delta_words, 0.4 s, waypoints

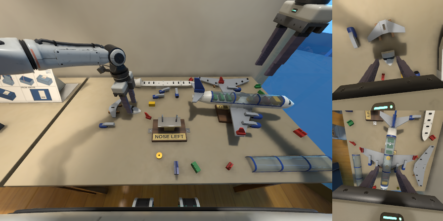R 357 196 383, 0 100 0, 11 0 99, 65. L -184 426 407, 0 100 0, 10 0 100, 64. Base. Head 0 49. Camera 475, 0 75 66, 100 0 0

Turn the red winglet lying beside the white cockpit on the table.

R right 0 L right 81 up 21 near 40 cw 14 close 33 B500500500 E500500
